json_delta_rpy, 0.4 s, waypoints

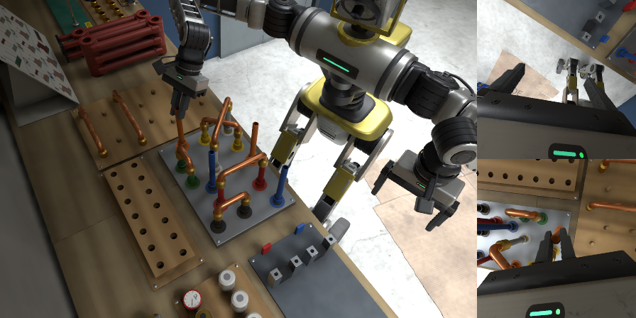R 411 -267 965, 41 3 -91, 7 -100 0, 14. L 320 310 1043, 0 0 -100, 0 -100 0, 110. Base. Camera 827 283 1682, -46 -37 -81, -66 75 4

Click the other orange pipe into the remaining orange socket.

{"right": {"position": {"x": -0.2, "y": -0.3, "z": 3.0}, "rotation": {"roll": -0.2, "pitch": 0.4, "yaw": 0.0}, "grip": 0.00}, "left": {"position": {"x": -0.3, "y": 0.3, "z": 0.4}}, "base": {"forward": -0.2, "left": -0.1, "turn_left": 0.0}}
